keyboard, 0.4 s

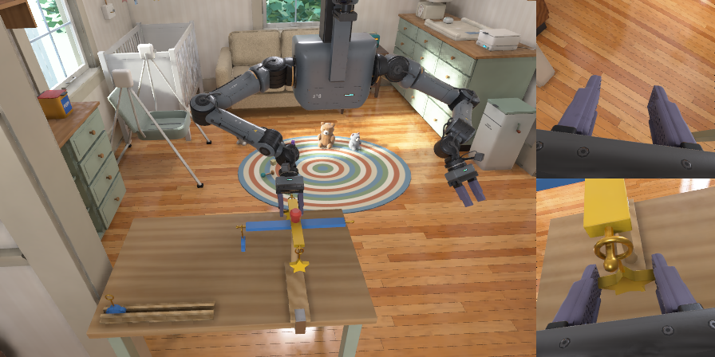R 58 769 871, 3 57 -82, -100 0 -4, 56. L 700 780 927, 34 63 -69, -90 0 -44, 52. Base. Camera 937, -2 58 81, 100 3 0

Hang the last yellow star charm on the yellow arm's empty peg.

R> z26
